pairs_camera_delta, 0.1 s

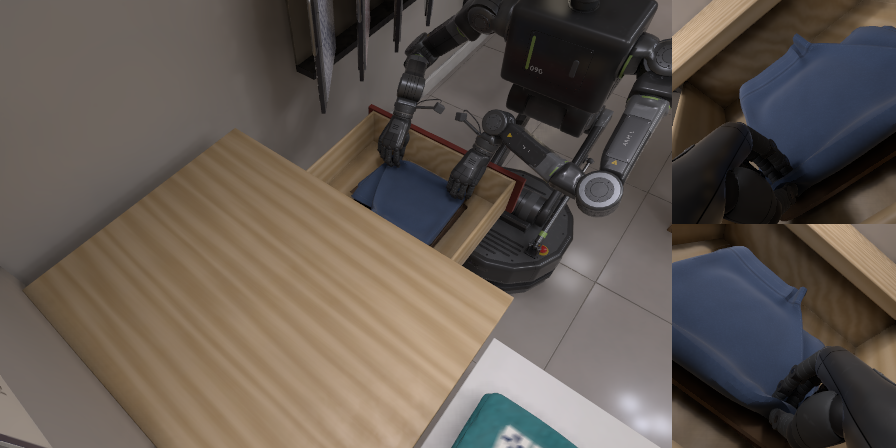R 194 -197 1413, 12 62 78, -56 69 -46, 4, tips 16 41 123, 22 59 126, 4 60 125, -13 55 122, -28 57 109. L 353 -104 1333, 1 54 84, 68 -62 39, 3, tips 17 -43 122, 21 -61 125, 4 -60 125, -13 -58 122, -28 -60 110. Base. Camera 1110, -6 -58 -81

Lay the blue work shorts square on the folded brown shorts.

R: position x=+0 y=+0 z=+0 rotation rx=+0.1 ry=+0.0 rz=+0.0 grip=+16 thumb thumb_x=-1 thumb_y=-13 thumb_z=+1 index index_x=-1 index_y=+5 index_z=-1 middle middle_x=+0 middle_y=+5 middle_z=+0 ring ring_x=+1 ring_y=+8 ring_z=+0 little little_x=+0 little_y=+8 little_z=+0 | L: position x=+0 y=+0 z=+0 rotation rx=+0.0 ry=+0.0 rz=-0.1 grip=+17 thumb thumb_x=-2 thumb_y=+14 thumb_z=+3 index index_x=+0 index_y=-4 index_z=+0 middle middle_x=+0 middle_y=-5 middle_z=+1 ring ring_x=+0 ring_y=-7 ring_z=+0 little little_x=+0 little_y=-6 little_z=-1
